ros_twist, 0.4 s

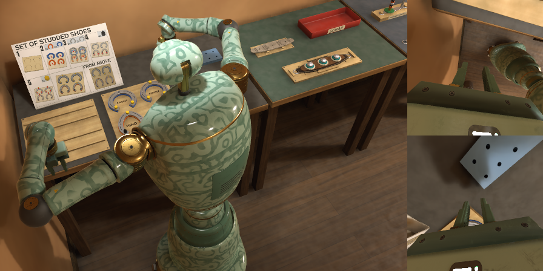R 560 -340 75, 1 1 -100, -78 -62 -1, 26. L 343 400 126, 0 -1 -100, -38 -93 1, 35. Base. Camera -628 595 1303, 46 -45 -77, -70 -71 -1

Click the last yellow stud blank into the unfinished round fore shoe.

right_twist: {linear: {x: 0.010, y: -0.256, z: -0.002}, angular: {x: 0.00, y: 0.00, z: 0.00}}
right_gripper: {position: 0.026}
left_twist: {linear: {x: 0.000, y: 0.000, z: 0.000}, angular: {x: 0.00, y: 0.00, z: 0.00}}
left_gripper: {position: 0.035}
cmd_vel: {linear: {x: 0.000, y: 0.000}, angular: {z: 0.000}}
